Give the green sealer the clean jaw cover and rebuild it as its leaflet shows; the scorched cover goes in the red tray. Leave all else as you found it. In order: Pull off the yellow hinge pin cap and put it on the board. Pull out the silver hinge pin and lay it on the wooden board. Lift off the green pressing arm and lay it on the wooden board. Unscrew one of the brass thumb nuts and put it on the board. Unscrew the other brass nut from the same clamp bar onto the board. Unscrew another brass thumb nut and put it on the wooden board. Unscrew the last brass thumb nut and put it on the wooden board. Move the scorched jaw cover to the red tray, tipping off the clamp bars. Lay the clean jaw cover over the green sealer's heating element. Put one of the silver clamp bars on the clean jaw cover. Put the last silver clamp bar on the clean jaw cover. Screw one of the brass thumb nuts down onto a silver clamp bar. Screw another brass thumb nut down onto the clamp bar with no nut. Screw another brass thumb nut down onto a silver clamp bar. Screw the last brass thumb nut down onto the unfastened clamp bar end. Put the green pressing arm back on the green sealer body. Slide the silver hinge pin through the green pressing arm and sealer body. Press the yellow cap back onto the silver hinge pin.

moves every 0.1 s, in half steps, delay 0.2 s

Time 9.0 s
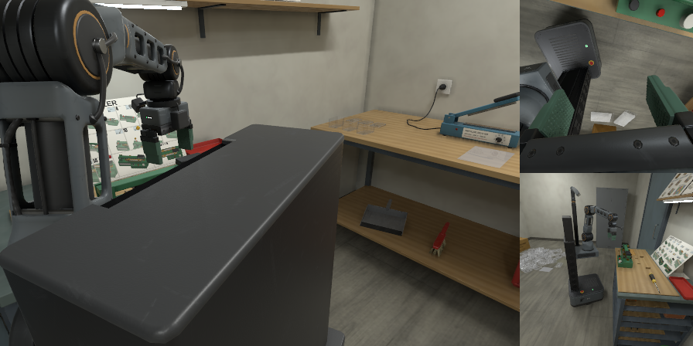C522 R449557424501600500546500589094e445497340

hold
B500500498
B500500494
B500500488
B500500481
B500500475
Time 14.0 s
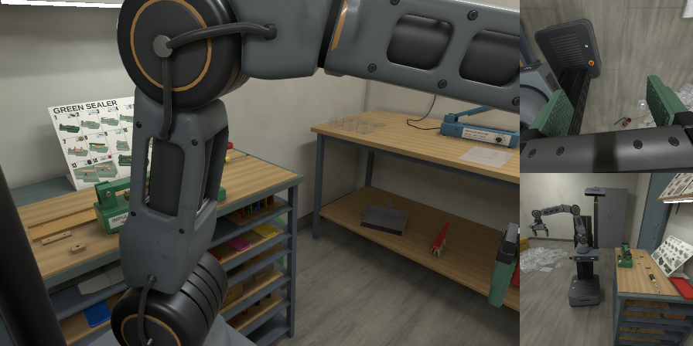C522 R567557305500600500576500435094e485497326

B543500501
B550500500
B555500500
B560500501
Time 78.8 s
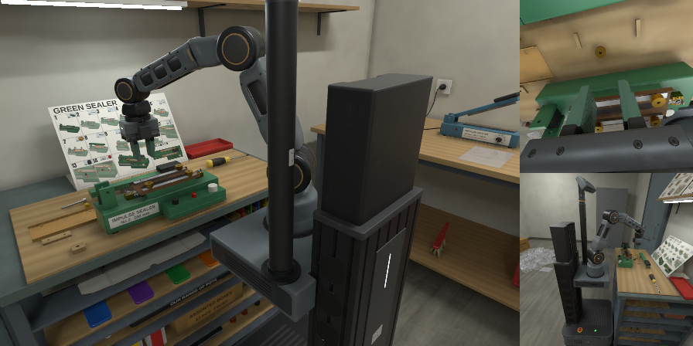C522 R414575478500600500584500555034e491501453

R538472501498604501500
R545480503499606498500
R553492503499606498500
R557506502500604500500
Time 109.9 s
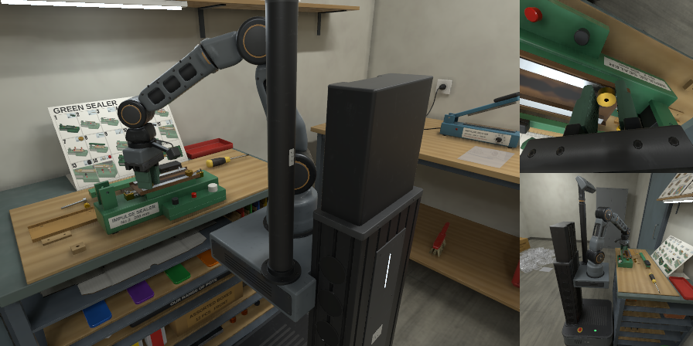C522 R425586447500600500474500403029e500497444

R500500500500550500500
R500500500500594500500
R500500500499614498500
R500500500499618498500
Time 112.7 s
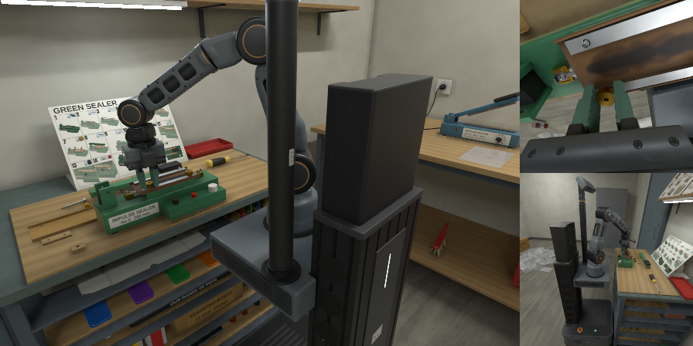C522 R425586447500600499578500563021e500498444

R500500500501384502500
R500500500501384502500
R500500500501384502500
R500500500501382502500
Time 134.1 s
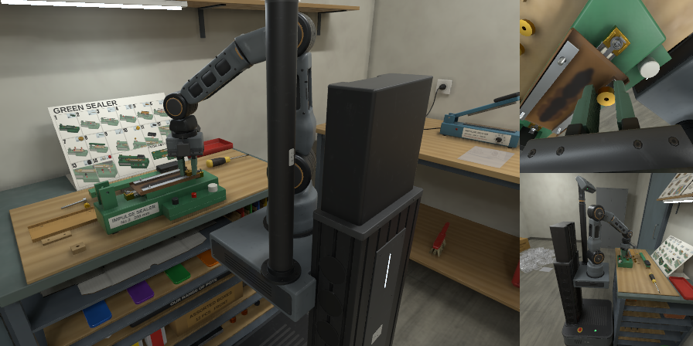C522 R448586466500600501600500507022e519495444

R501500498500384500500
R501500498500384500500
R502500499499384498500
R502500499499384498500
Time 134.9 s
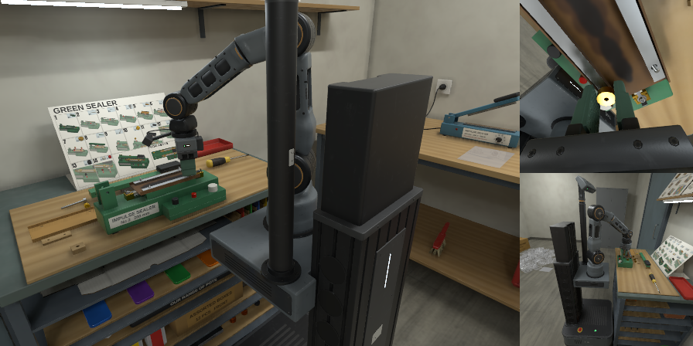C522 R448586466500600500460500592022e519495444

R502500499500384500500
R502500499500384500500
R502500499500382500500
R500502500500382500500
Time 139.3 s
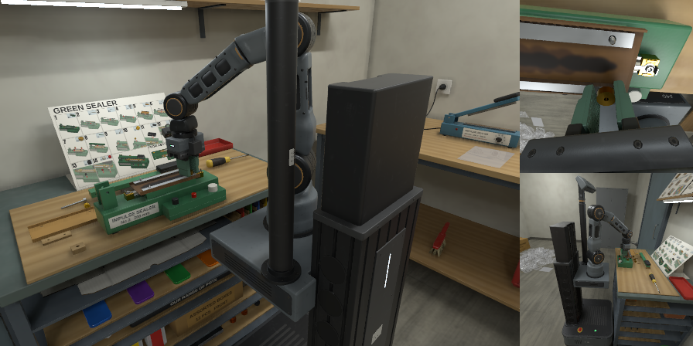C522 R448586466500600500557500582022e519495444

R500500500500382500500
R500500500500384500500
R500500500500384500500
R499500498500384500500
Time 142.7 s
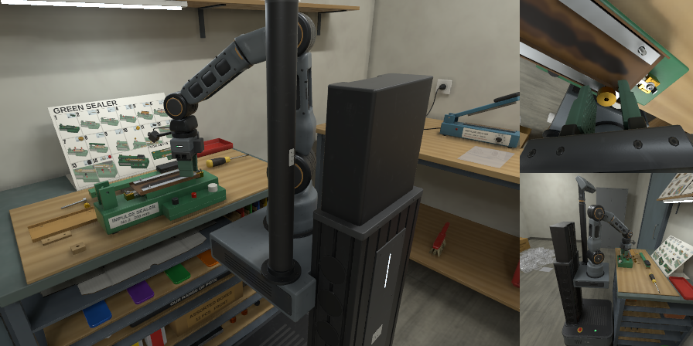C522 R448586466500600500523500597031e519495444

R500498500500616500500
R500500500500608500483
R500500500500566500500
R500500500500522500500
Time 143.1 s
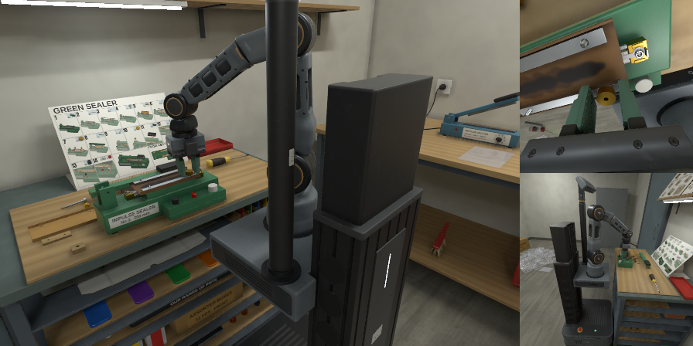C522 R448586466500600500590500543031e519495444

hold
hold
hold
R500500500500492500500
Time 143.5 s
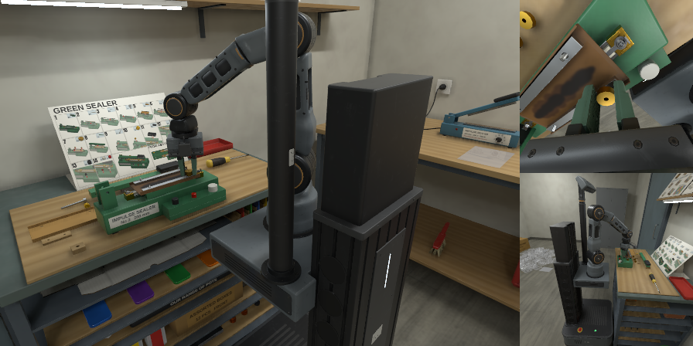C522 R448586466500600501599500514022e519495444

R500500500500450500490
R500500500500406500500
R500500500500388500500
R500500500500384500500
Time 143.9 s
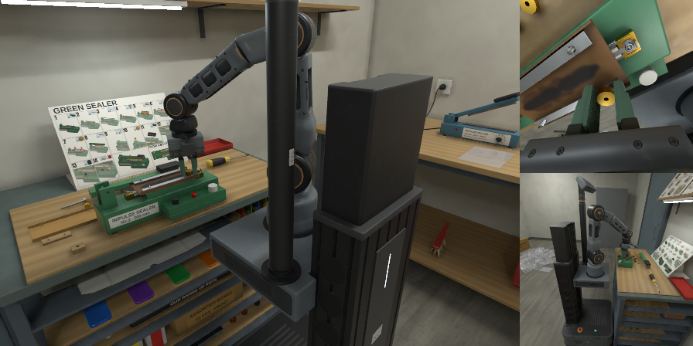C522 R448586466500600500592500540021e519495444

R500500500500382500500
R500500500500384500500
R500500500500384500500
R500500500500384500500
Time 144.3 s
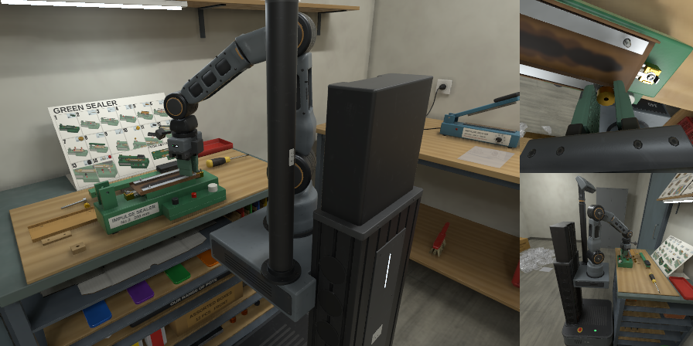C522 R448586466500600500526500596021e519495444

R500500500500384500500
R500500500500384500500
R499500498500382500500
R499500498500382500500
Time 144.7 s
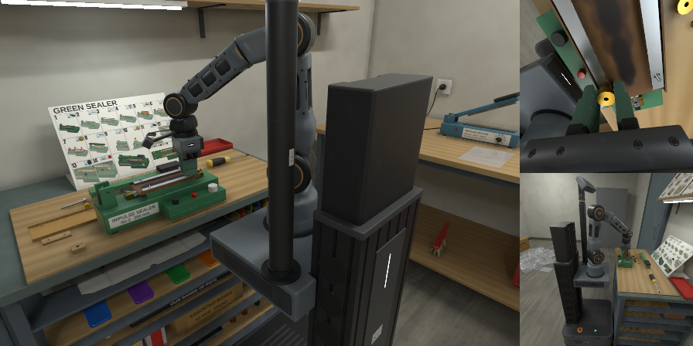C522 R448586466501600500441500581021e519495444

R499502498501384502500
R499502498501384502500
R499502498500384500500
R501502498500384500500
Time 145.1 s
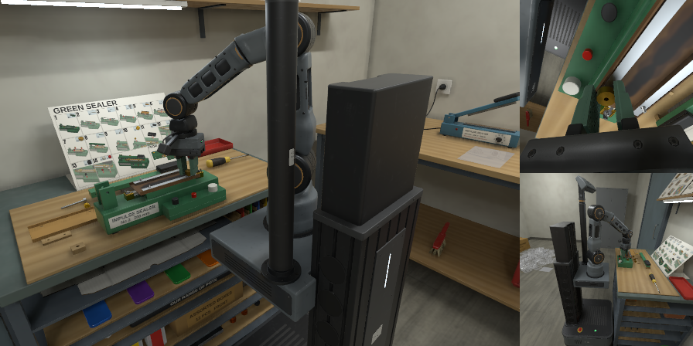C522 R448586466500600500400500504021e518495444

R502502499500384500500
R502502499500392500514
R502502499500432500510
hold
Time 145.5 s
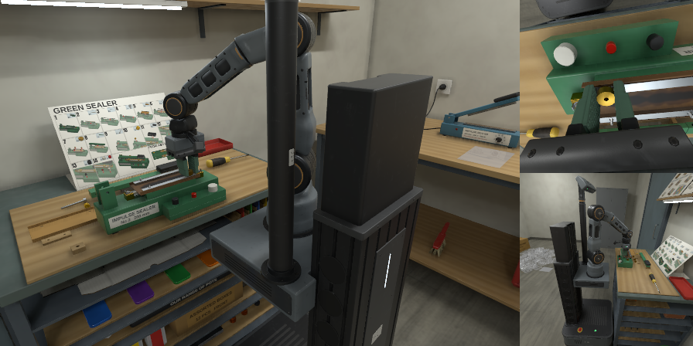C522 R448586466500600500434500425021e519495444

hold
hold
hold
R500498500500508500500
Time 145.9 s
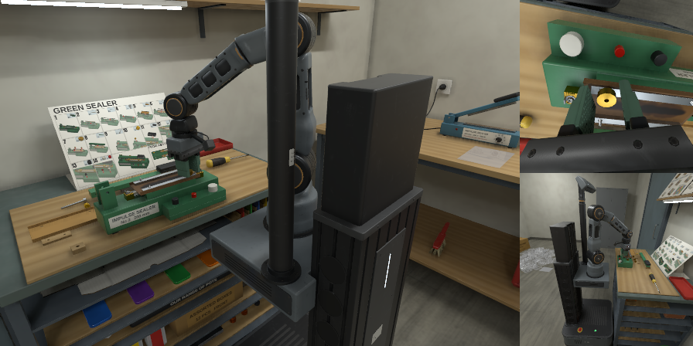C522 R448586466500600500450500414032e519495444

R500498500500550500500
R500500500500594500500
R500500500500612500500
R500500500500616500500
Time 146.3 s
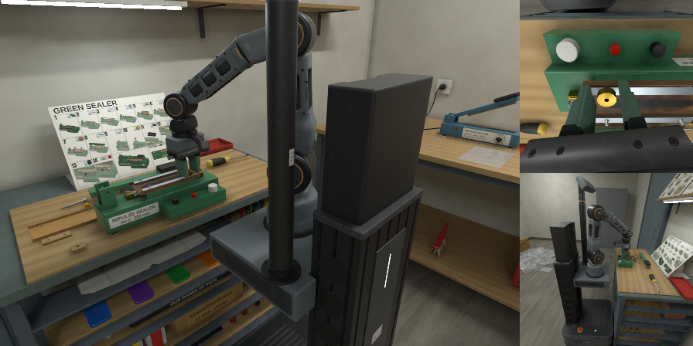C522 R448586466500600500428500430031e519495444

R500500500500618500500
R500500500500616500500
R500500500500616500500
R500500500500616500500
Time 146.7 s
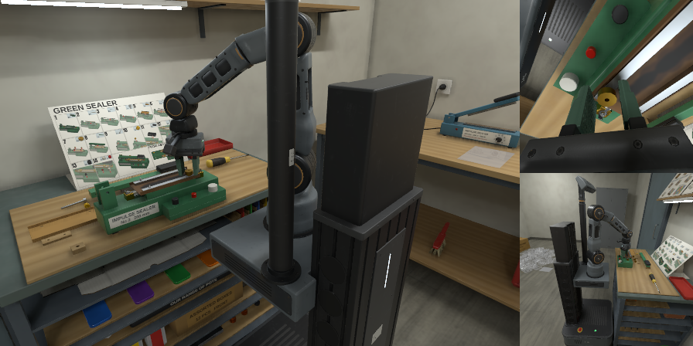C522 R448586466500600501401500512031e519495444

R500500500498616501500
R500500500498618501500
R500500500499618498500
R500500500499616498500
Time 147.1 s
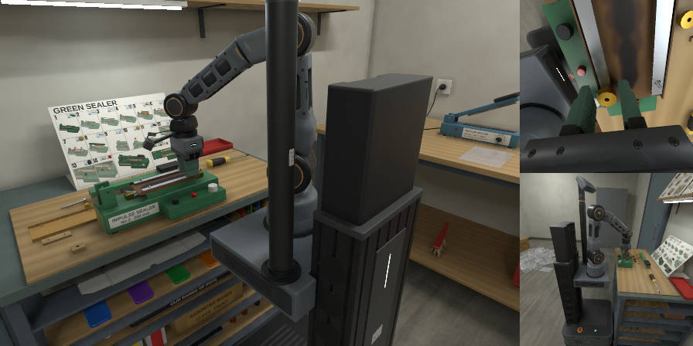C522 R448586466500600500438500578031e519495444

R500500500500616500500
R500500500500616500500
R500500500500616500500
R500500500500616500500
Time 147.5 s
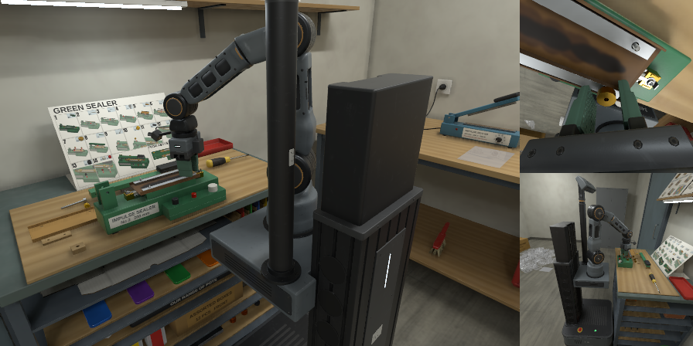C522 R448586466500600500523500597031e519495444

R500500500500616500500
R500500500500616500500
R500500500500616500500
R500500500500616500500
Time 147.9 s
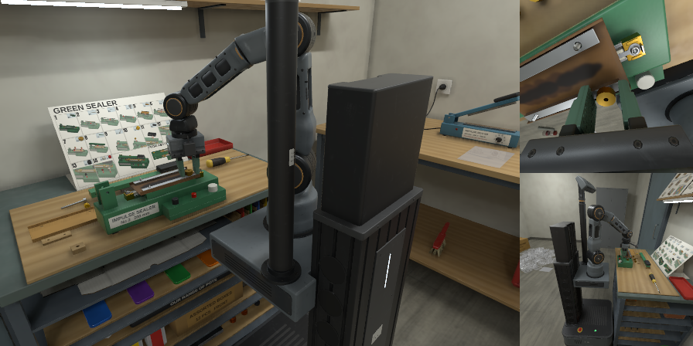C522 R448586466500600500595500532031e519495444

R500500500500618500500
R500500500500618500500
R500500500500616500500
R500500500500616500500
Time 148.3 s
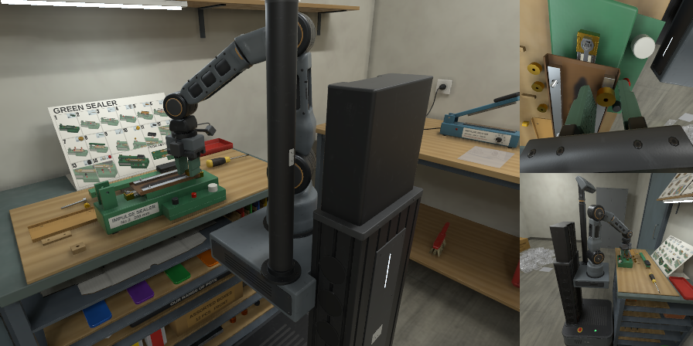C522 R448586466500600500584500446031e519495444

R500500500500616500500
R500498500500608500481
R500498500500566500500
R500500500500522500500
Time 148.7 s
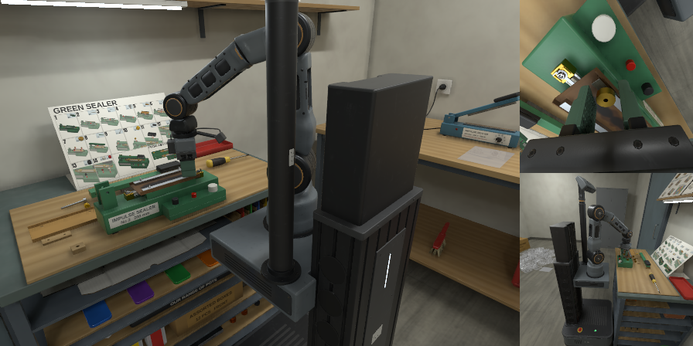C522 R448586466501600500511500401031e518495444

hold
hold
hold
hold
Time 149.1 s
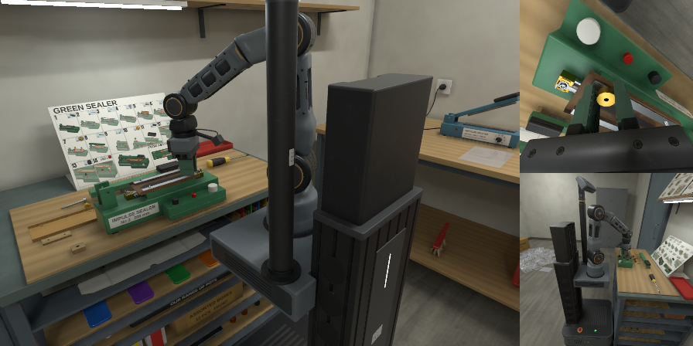C522 R448586466500600500491500400022e519495444

hold
R500500500500450500500
R500500500501400502500
R500500500501386502500
R500500500500384500500
R500500500500384500500
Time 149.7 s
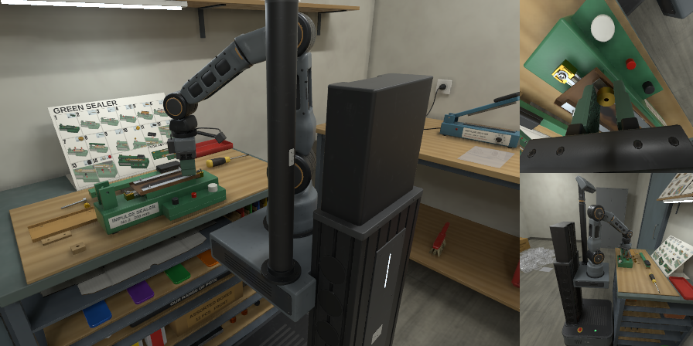C522 R448586466500600500529500404021e519495444

R500502500500384500500
R500502500500384500500
R500502500500382500500
R500502500500382500500
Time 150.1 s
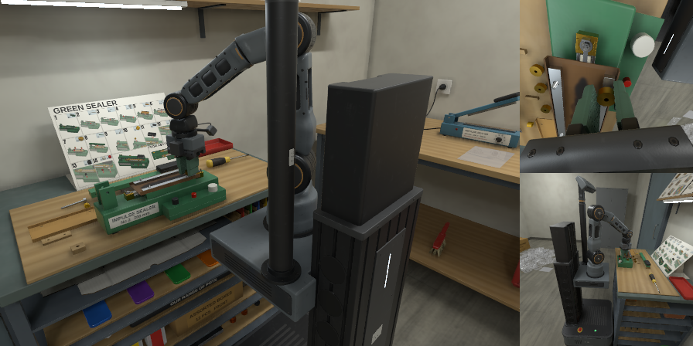C522 R448586466500600500593500462021e519495444

R500502500501384502500
R500502500501384502500
R502502499500384500500
R502502499502384499500
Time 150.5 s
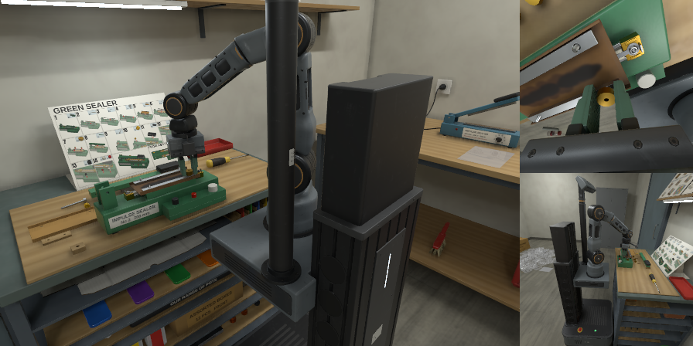C522 R448586466500600500587500549021e519495444

R500502500502382499500
R500502500500382500500
R500502500500384500500
R500502500500384500500
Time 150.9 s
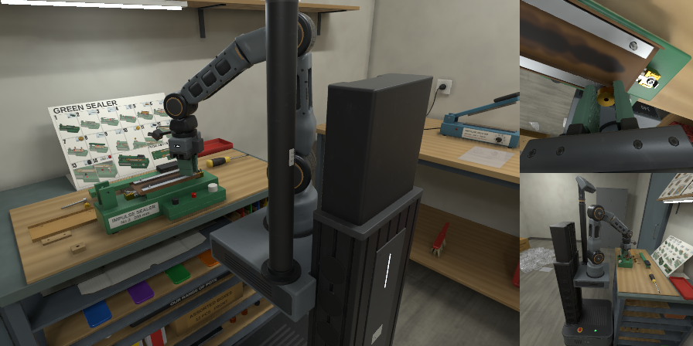C522 R448586466500600500515500599021e519495444

R500502500500384500500
R500502500500384500500
R500502500500384500500
R500502500500382500500
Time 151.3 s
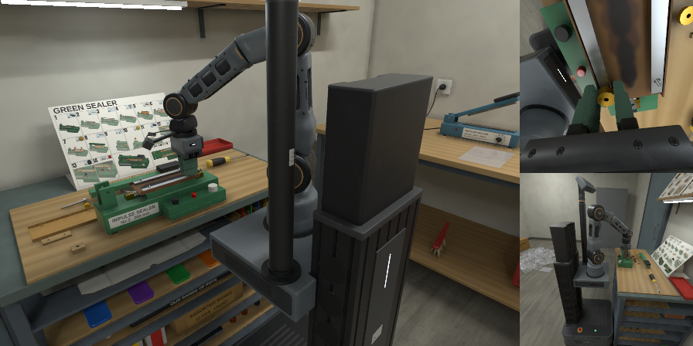C522 R448586466500600500441500581021e519495444

R500502500500382500500
R500502500500384500500
R502502499501384502500
R502502499501384502500
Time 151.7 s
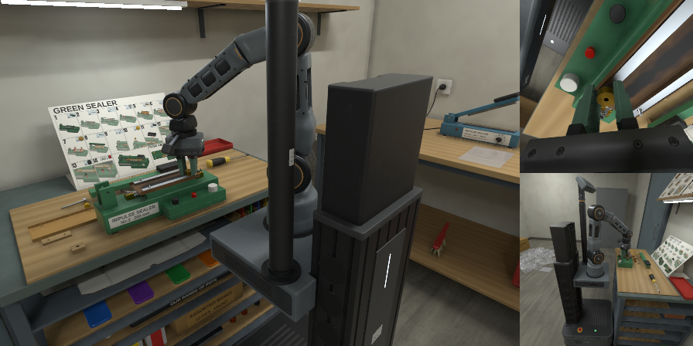C522 R448586466501600500400501493021e518495444

R500502500500392500500
R500500500500432500500
R500498500
hold
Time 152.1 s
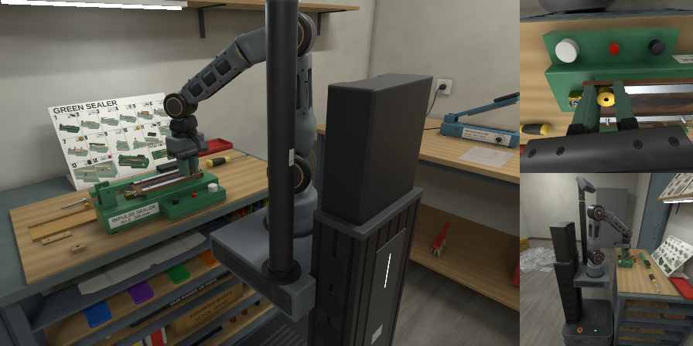C522 R448586466500600500441500419021e519495444

R500498500
hold
hold
R500484500500502500500
R499470502500508500500
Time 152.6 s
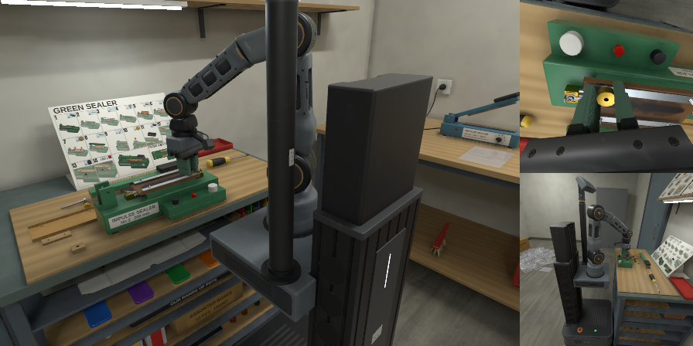C522 R448585466500600500449500414021e519495444

R491462519500524500500
R478460540499542498500
R464466563499566498500
R457478580500584500500
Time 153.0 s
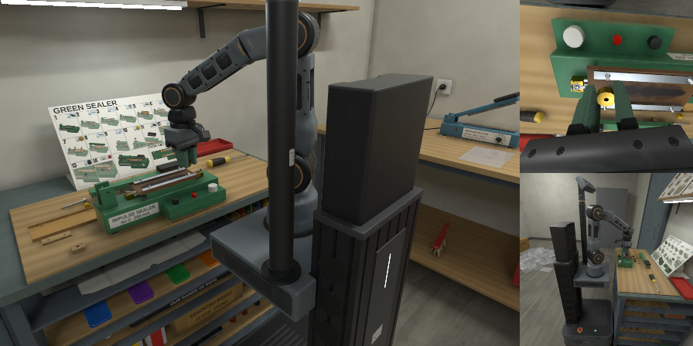C522 R446579469500600500438500421021e520495443

R457502580502596499500
R461526572502604499500
R467556558500606500500
R474580545501604502500
